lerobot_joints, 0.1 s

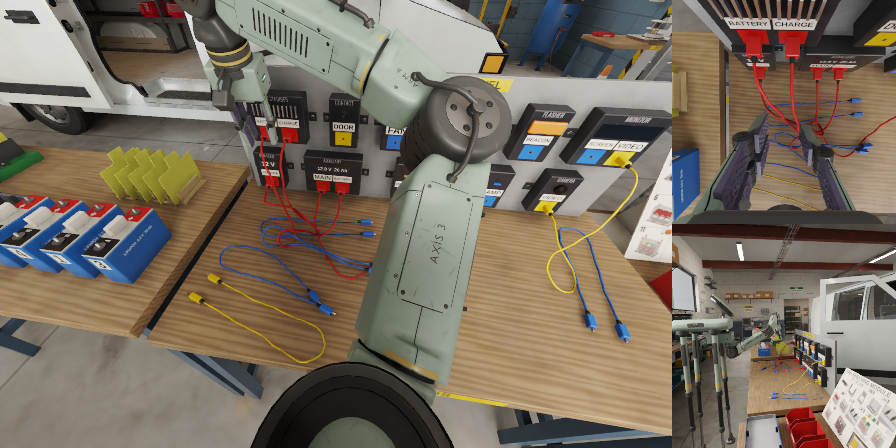R joints 21 117 -69 88 103 -105 72, 701 239 289, 26 0 -97, 1 -100 0, 36. Torso joints 600. Base. Head 8 46. Camera 236 13 530, 69 10 -72, 15 -99 0
{"j1.pos": 20.8, "j2.pos": 117.1, "j3.pos": -69.4, "j4.pos": 88.2, "j5.pos": 102.8, "j6.pos": -105.2, "j7.pos": 72.2, "grip.pos": 30, "t1.pos": 599.7, "forward.pos": 0.0, "left.pos": 0.0, "turn_left.pos": 0.0, "pan.pos": 8.4, "tilt.pos": 46.0}

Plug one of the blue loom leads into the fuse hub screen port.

{"j1.pos": 20.8, "j2.pos": 117.1, "j3.pos": -69.5, "j4.pos": 88.1, "j5.pos": 102.8, "j6.pos": -105.1, "j7.pos": 72.2, "grip.pos": 30, "t1.pos": 599.7, "forward.pos": 0.1, "left.pos": -30.9, "turn_left.pos": 0.0, "pan.pos": 8.4, "tilt.pos": 46.0}
